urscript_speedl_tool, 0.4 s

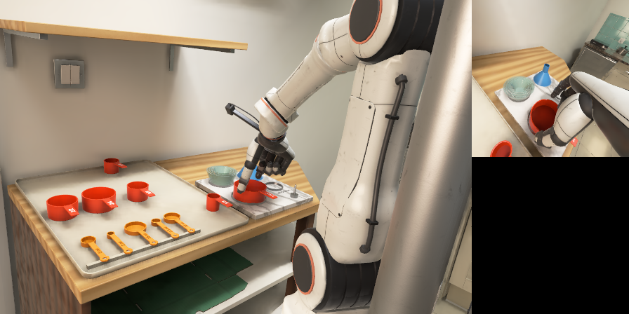R 79 373 989, -26 96 15, 44 -2 90, 69, tips 21 5 176, 21 128 178, 9 62 105, -14 57 94, -30 55 84. Base. Camera 1328, 3 30 95, 100 -9 0

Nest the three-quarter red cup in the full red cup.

speedl(in_tool([0.105, -0.090, 0.009, 0.02, -0.05, -0.08]), a=5)
rq_move(126)
set_thumb([0.000, 0.000, 0.000])
set_index([0.000, 0.000, 0.000])
set_middle([0.000, 0.000, 0.000])
set_ring([0.000, 0.000, 0.000])
set_little([0.000, 0.000, 0.000])
set_base([0.000, 0.000, 0.000])
